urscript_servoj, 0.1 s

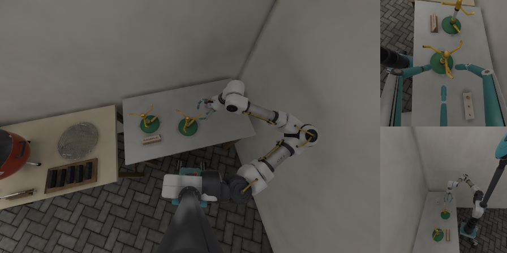R joints 102 55 -78 130 111 -75 92, 462 -57 282, 3 45 -89, 97 -24 -9, 70, tips 0 -42 200, 36 21 199, -35 21 199. Torso joints 332. Base. Camera 76 -5 1031, 36 3 -93, 6 -100 0
servoj([1.7872, 0.9583, -1.3571, 2.2649, 1.9397, -1.3162, 1.6109])
rq_move(153)
set_thumb([0.000, -0.042, 0.200])
set_index([0.036, 0.021, 0.199])
set_middle([-0.035, 0.021, 0.199])
set_torso([0.332])
set_base([0.000, 0.000, 0.0000])

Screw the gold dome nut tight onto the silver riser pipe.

halt
